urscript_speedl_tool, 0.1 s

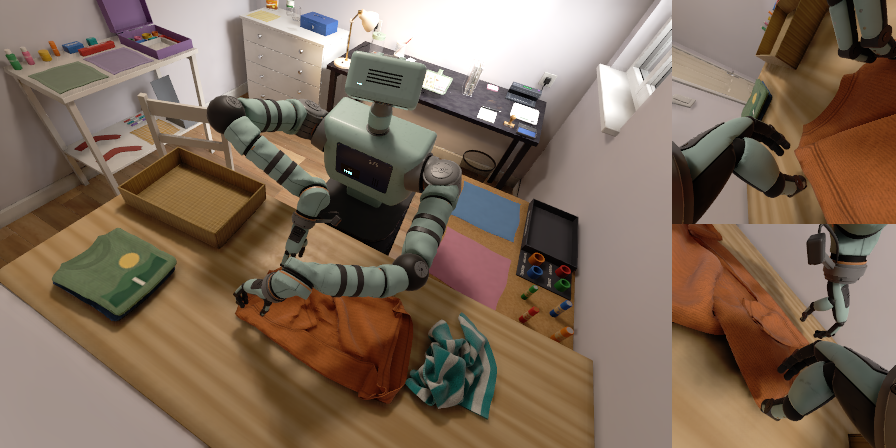R -23 751 508, 0 100 0, -49 0 -87, 39, tips 13 14 104, 18 65 106, 3 65 105. L -112 737 355, -13 96 -23, 89 1 -45, 39, tips 12 -14 104, 18 -65 105, 4 -65 105. Base. Camera 794, 9 75 66, 99 -12 0

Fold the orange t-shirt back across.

speedl(in_tool([0.000, 0.000, 0.000, 0.00, 0.00, 0.00]), a=5) # right
rq_move(131) # right
set_thumb([0.000, 0.000, 0.000]) # right
set_index([0.000, 0.000, 0.000]) # right
set_middle([0.000, 0.000, 0.000]) # right
speedl(in_tool([0.005, -0.054, 0.040, 0.01, -0.01, 0.09]), a=5) # left
rq_move(132) # left
set_thumb([0.000, 0.000, 0.000]) # left
set_index([0.000, 0.000, 0.000]) # left
set_middle([0.000, 0.000, 0.000]) # left
set_base([0.000, 0.000, 0.00])
